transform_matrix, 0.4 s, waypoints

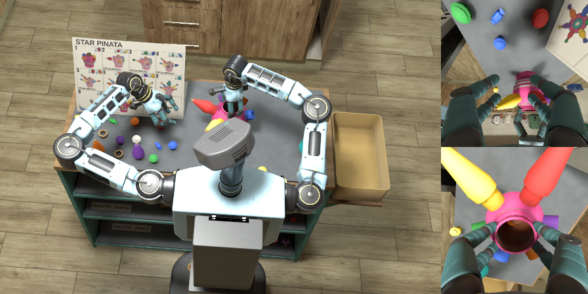R 489 4 1031, 1 0 -100, 95 32 1, 53, tips 18 -33 130, 19 36 131, -19 36 131, -19 -33 130. L 430 223 1028, 0 -58 -81, 100 -1 0, 47, tips 19 32 131, 19 -31 131, -19 -31 131, -19 31 131. Base. Camera -635 45 2566, 53 -1 -85, 5 -100 4
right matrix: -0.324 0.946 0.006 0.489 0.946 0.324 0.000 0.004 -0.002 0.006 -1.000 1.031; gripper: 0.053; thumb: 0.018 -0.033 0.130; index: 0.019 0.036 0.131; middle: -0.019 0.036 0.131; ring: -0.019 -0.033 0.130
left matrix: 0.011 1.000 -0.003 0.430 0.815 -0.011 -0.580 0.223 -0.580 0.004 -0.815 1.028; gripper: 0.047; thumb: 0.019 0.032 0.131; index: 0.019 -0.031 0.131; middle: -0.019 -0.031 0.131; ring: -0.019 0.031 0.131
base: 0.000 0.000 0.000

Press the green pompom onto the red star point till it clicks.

right matrix: -0.325 0.946 0.002 0.488 0.946 0.325 -0.002 0.004 -0.003 0.001 -1.000 1.026; gripper: 0.039; thumb: 0.018 -0.022 0.129; index: 0.021 0.013 0.127; middle: -0.017 0.013 0.127; ring: -0.017 -0.014 0.127
left matrix: -0.039 0.999 0.013 0.373 0.964 0.041 -0.263 0.246 -0.263 0.002 -0.965 1.005; middle: -0.019 -0.032 0.131
